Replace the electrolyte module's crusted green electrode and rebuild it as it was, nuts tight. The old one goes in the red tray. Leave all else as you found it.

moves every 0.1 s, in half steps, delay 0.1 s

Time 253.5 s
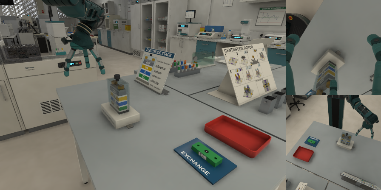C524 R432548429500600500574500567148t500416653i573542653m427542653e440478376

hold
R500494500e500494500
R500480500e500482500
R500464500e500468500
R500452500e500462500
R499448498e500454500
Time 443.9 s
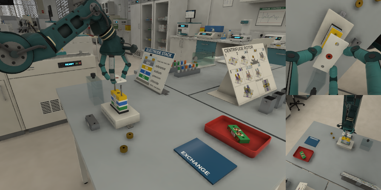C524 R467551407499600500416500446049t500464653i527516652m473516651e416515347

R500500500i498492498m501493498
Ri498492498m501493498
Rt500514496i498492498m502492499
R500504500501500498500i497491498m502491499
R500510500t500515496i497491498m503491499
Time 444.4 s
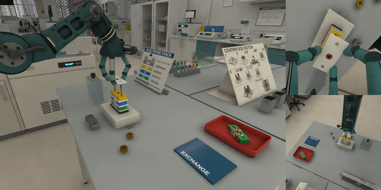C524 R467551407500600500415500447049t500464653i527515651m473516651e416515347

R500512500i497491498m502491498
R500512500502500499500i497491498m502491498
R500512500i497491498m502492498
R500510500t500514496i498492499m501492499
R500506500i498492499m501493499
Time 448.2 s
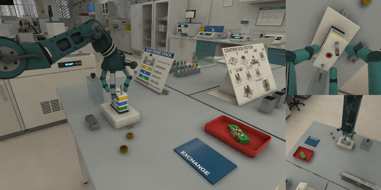C524 R467563407500600502415501448064t500457652i534519652m466520652e414517344

R498430501
R493448496498500501500i501501500
R482478488
R462516475
R445542465
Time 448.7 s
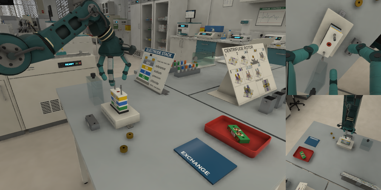C524 R466551406500600500415500447071t500456652i538522653m462522653e415516346

R432560456
R427566453
R430570455
R438572461
R455574473
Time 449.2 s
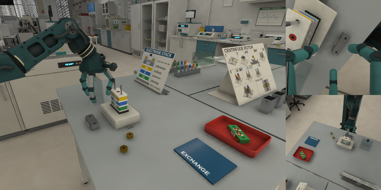C524 R449565395500600500415500447071t500456652i538522652m462522653e401524331

R473574483
R487564491
R495548497
R500526500
hold
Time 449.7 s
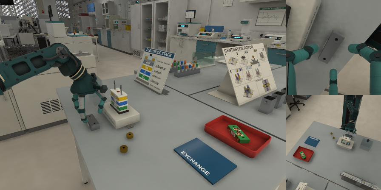C524 R442582391500600500415500447071t500456652i538522652m462522653e396526323

hold
hold
R498510501500498500500t500501500i499499500m502499500
R498520501t500505499i494497499m506496499
R498528499t500502500i498499500m502499500
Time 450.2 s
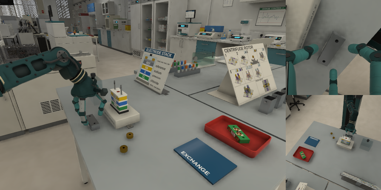C524 R442585391500600500416500446070t500456652i537522652m463521653e396526323

R500530500t500503500i496498500m504498500
R500526500t500500501i501500500m499501500
R500518500
R500510500
hold
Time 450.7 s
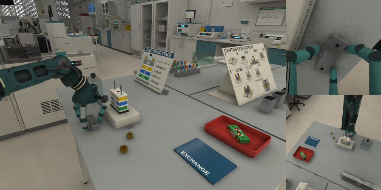C524 R442591391500600500416500446064t500459653i535520652m465520652e396526323

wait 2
R500502500t500507499i496497500m505497500
Rt500512499i491495500m509495500
Rt500502499i499499500m501499500
R502500499t500504499i494497499m505497499
Rt500509497i488493496m512493496
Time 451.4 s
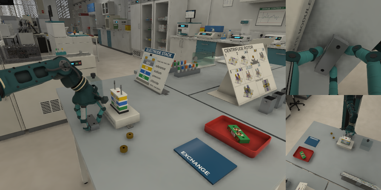C524 R442591391500600500416500446051t500467652i530517652m470517652e396526323

Rt500515496i482490494m518490494
Ri486492495m514492495
Rt500515495m510494496
Rt500515495i491494497m508495497
Ri492494497m508495497
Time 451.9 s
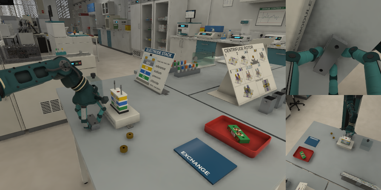C524 R442591391500600500416500446040t500468652i523513650m477513650e396526323

R500498500t500514496i492494497m507494497
R500492500i492493497m507494497
R500476500t500515495i492493496m507493497
R500456500i493493496m507493497
R505426503i493492496m507493497
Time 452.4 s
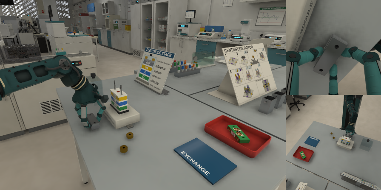C524 R442589391500600500416500446040t500468652i523513651m477513650e396526323

R512404507i493492497m506493497
R527398517i493492497m506492497
R543402528i494491497m506492497
R558410538i494491496m506492497
R570420543i494491496m506491497
